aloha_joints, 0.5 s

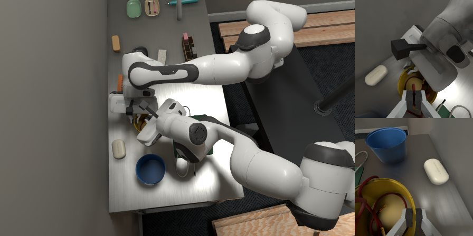R joints -118 -68 109 94 118 84 71, 762 -98 65, 21 75 -63, 96 -28 -1, 4. L joints -11 39 44 105 -42 0 -173, 697 -49 161, 50 -59 -64, -76 -65 0, 3. Camera 674 346 1087, -8 -37 -93, -97 25 -1
[-0.185, 0.683, 0.759, 1.832, -0.726, -0.004, -3.012, 0.04, -2.057, -1.178, 1.895, 1.634, 2.062, 1.474, 1.241, 0.05]

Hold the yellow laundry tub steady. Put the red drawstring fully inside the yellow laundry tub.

[-0.023, 0.763, 0.564, 1.784, -0.768, -0.116, -2.954, 0.00, -2.054, -1.179, 1.895, 1.637, 2.066, 1.469, 1.233, 0.01]
